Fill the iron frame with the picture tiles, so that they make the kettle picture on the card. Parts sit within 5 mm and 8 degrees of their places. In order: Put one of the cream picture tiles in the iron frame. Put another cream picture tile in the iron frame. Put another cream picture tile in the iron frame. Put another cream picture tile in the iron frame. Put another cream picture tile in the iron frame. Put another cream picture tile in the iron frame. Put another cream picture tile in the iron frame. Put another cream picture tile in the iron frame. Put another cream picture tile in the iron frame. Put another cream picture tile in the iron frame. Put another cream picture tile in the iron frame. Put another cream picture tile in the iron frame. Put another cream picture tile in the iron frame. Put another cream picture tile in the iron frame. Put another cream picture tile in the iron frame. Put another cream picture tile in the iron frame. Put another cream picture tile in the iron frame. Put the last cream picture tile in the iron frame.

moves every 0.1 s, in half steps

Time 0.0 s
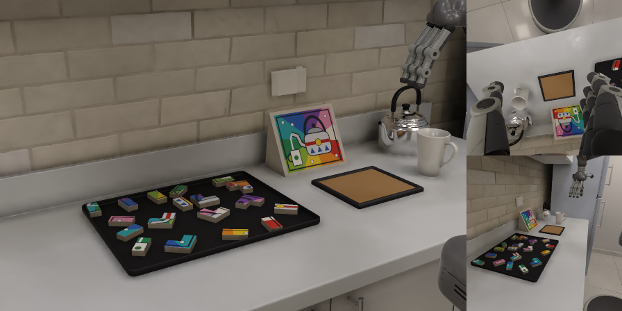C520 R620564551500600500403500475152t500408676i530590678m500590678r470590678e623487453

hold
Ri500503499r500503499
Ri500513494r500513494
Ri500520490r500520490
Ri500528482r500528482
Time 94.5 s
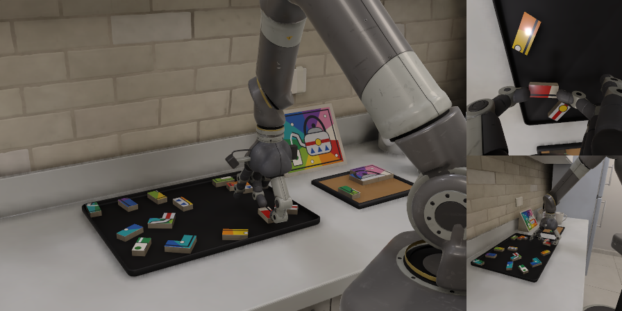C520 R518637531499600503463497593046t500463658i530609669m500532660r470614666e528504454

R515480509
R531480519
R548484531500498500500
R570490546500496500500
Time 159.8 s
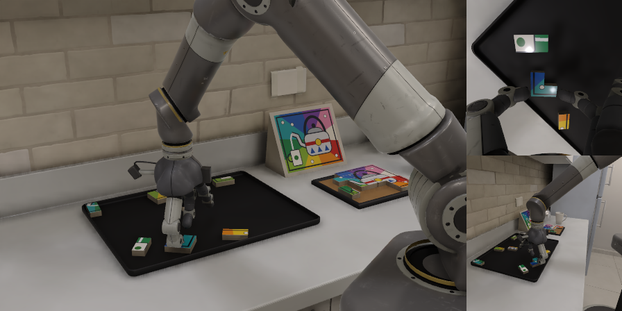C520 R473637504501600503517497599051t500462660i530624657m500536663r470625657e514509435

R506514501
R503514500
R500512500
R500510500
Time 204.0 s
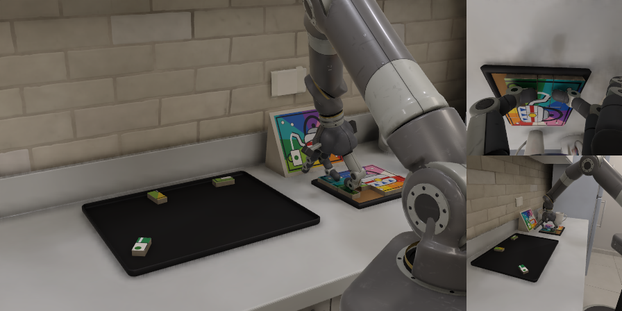C520 R569639579522596515451498587026t500475657i530621660m500524660r470622659e543518486

R500494500i500503497r500503497
R500486500i500504496r500502498
R494480499500496500500i500503497r500504496
R483476498498492501500i500504496
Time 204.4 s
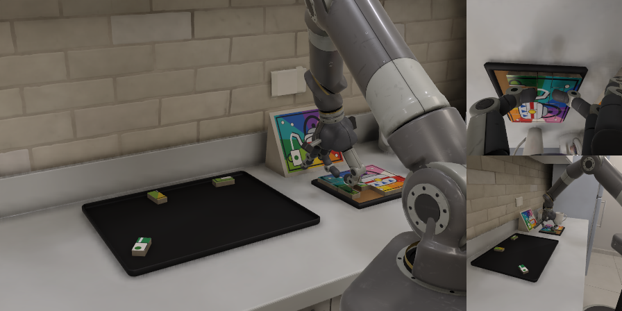C520 R569636579522596515449498586026t500474657i530621660m500524660r470621660e544517485

R463476496498486501500
R443480492500478503500
R419486488500468503500r500503497
R398490487498458501500
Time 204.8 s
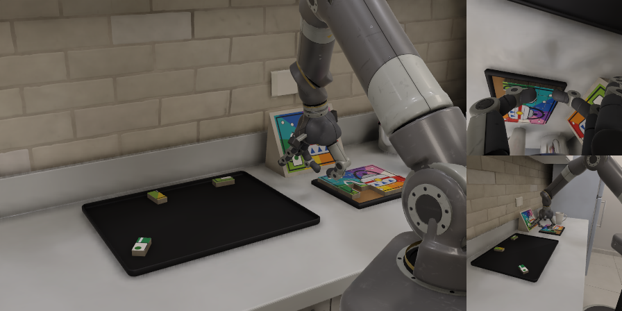C520 R554632577517597519433497574026t500474658i530621660m500524660r470621660e543513480

R382496487497452502500
R372498487497448502500
R369498487497446502500r500503497
R368500485495446504500
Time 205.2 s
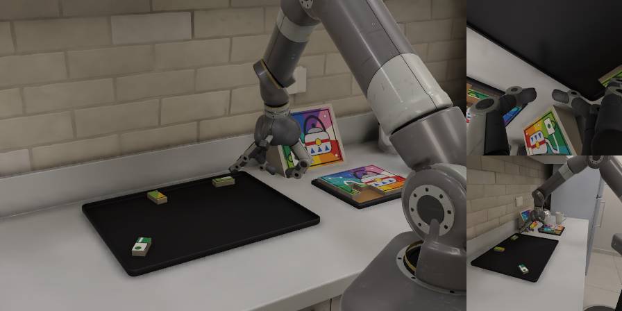C520 R525631574507597521409498542026t500474658i530621660m500524660r470620661e540512477

R369502484495446504500
R371500485497446502500r500503497
R368498485497448502500
R366500486496448501500r500503497
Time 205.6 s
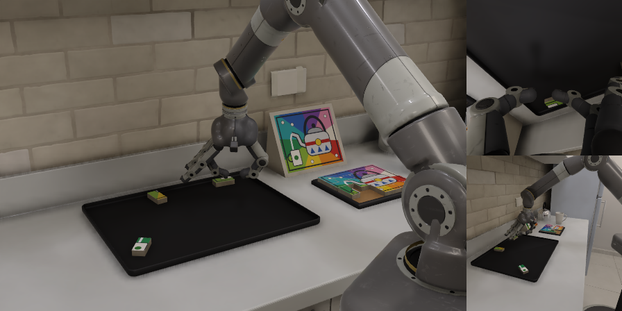C520 R496631570498598519400498502026t500474658i530621660m500524660r470618663e536516479

R369502487496446501500r500503497
R369504487496446501500r500503497
R375508487497450502500
R385512487497454502500r500505496
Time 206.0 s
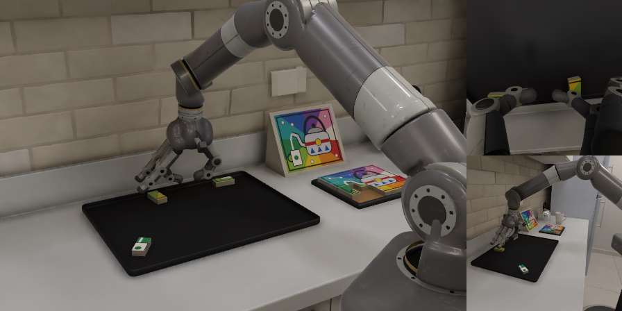C520 R467633567492599513407497462026t500474658i530621660m500524660r470616665e528526483

R403514491497460500500
R425514493498470501500
R447514494498478501500r500505496
R466510496498486501500r500504496
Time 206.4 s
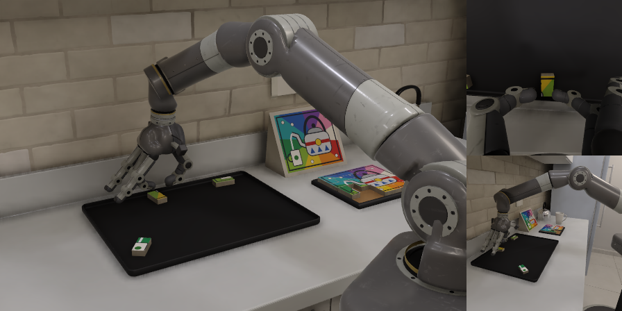C520 R452636566490599509418497443026t500474658i530621660m500524660r470621660e521538487

R480508501500492500500
R490504500501496502500r500504496
Rr500503497
R500498500
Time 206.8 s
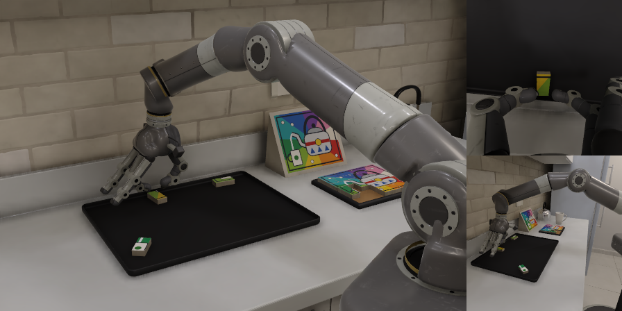C520 R450636566489599509419496441026t500474658i530621660m500524660r470620661e520541488

R500500500500500500500
Rr500503497
hold
R500500500r500503497
Rr500503497
Rr500506495
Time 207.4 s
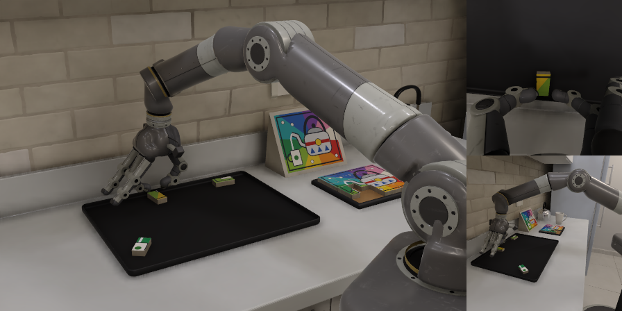C520 R450637566489599509419497441026t500474658i530621660m500524660r470618663e520541488

hold
R500502500
R500508500
R500514500
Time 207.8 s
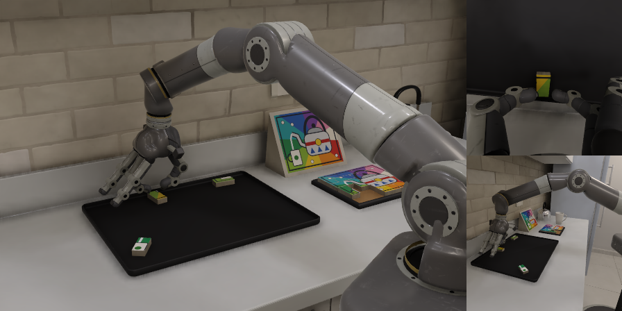C520 R450638566489599509419497441026t500474658i530621660m500524660r470624658e520541488

R500516500
R500516500
R500514500
R500510500
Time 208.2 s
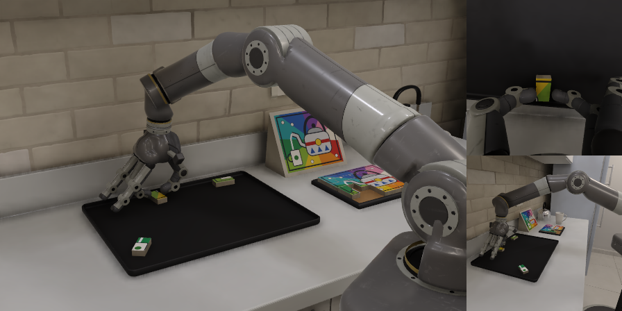C520 R450641566489599509419497441026t500474658i530621660m500524660r470624657e519543488

hold
R500502500
hold
hold
hold
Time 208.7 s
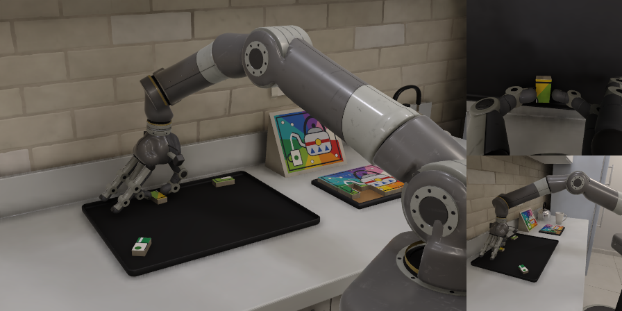C520 R450642566489599509419497441026t500474658i530621660m500524660r470624657e519543488

Rt500505501i500503497m500495500
hold
Rt500505500m500495500
Rt500499500m500499500
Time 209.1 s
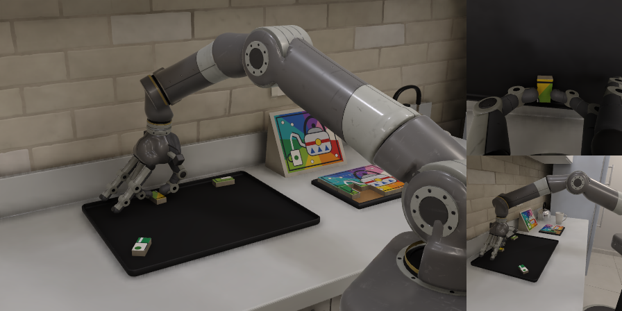C520 R450641566489599509419497441020t500478659i530620661m500521661r470624657e519543488

Rt500500499i500503498m500496498r500499501
Ri500499500r500496503
Rt500502499i500498502m500496498r500494505
R503498500i500495504r500495505
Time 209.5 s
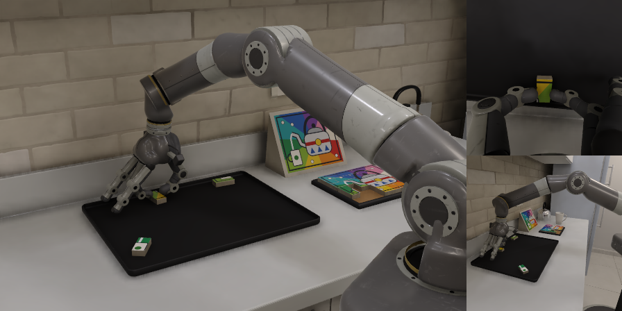C520 R450641566489599509419497441019t500477658i530620661m500520660r470620661e519543488

Ri500492506r500493505
R500498500i500495504r500495504
R500496500i500496503r500498502
R500496500i500497502
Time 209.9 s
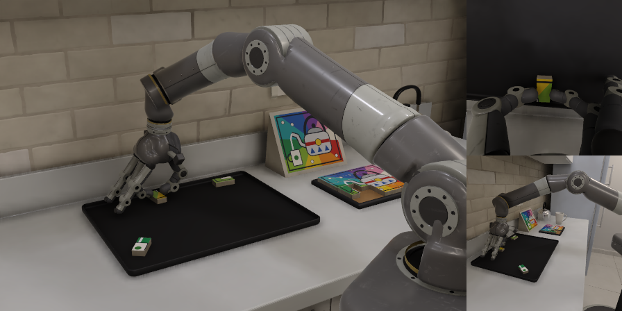C520 R450641566489599509419497441019t500477658i530614666m500519660r470613667e520543488

R500492500i500498501
R500486500
R506478501i500498501m500497499
R518472501
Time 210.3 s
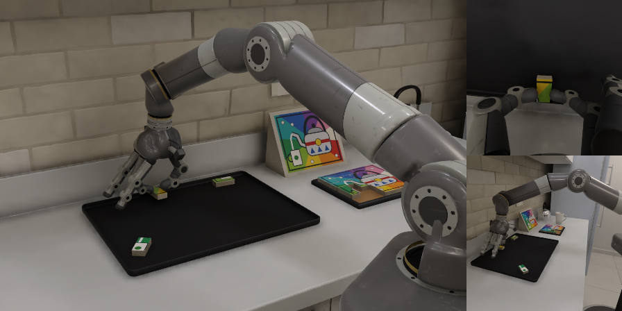C520 R451637566489599509419497441019t500477658i530611668m500519660r470616664e520541488

R537470501
R558472502500502500500
R582480501500504500500
R605488500e552436489
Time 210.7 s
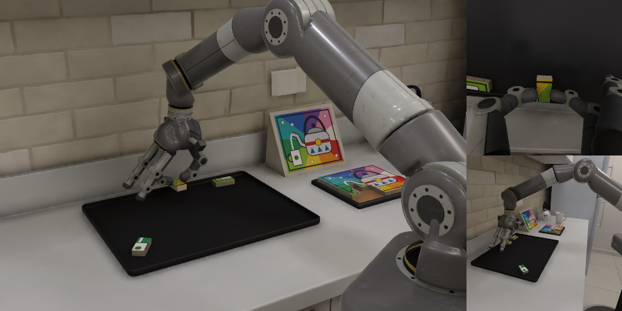C520 R466632566489599510418497442019t500477658i530610668m500519660r470616664e528530486

R622494502499502498500e560438488
R633496504499504498500e566444493
R636498504e569450494
R636500501498504501500e566458493
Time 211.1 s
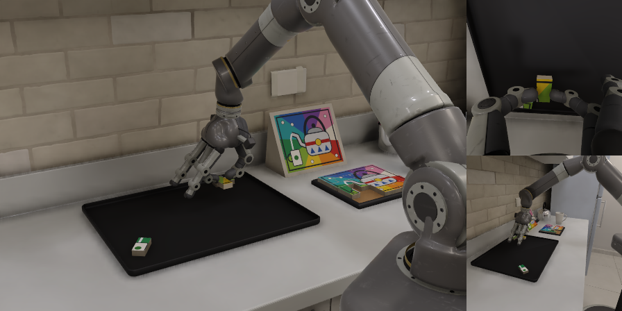C520 R495632567489599510417496444019t500477658i530610668m500519660r470616664e542517484

R635500502499504498500e565464492
R635500502499504498500e563470493
R635500502499504498500
R635500502499504498500
